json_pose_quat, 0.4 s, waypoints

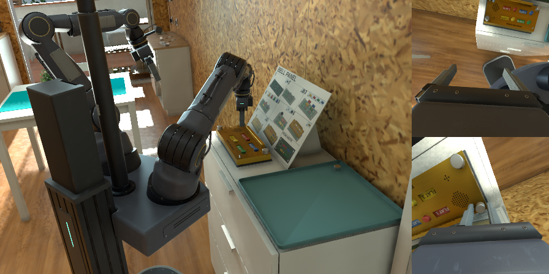R 622 9 865, -1 3 -100, 81 58 1, 31. L 336 213 1123, 27 -15 -95, -50 -86 0, 110. Base. Camera -556 -875 1493, 66 62 -43, 66 -75 -7
{"right": {"position": [0.622, 0.009, 0.865], "rotation": [0.011, -0.456, -0.890, -0.009], "gripper": 0.031}, "left": {"position": [0.336, 0.213, 1.123], "rotation": [0.040, 0.954, -0.258, 0.150], "gripper": 0.110}, "base": [0.000, 0.000, 0.000]}

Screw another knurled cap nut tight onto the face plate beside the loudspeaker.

{"right": {"position": [0.621, 0.009, 0.864], "rotation": [-0.002, -0.178, -0.984, 0.000]}, "left": {"rotation": [0.039, 0.954, -0.258, 0.150]}}
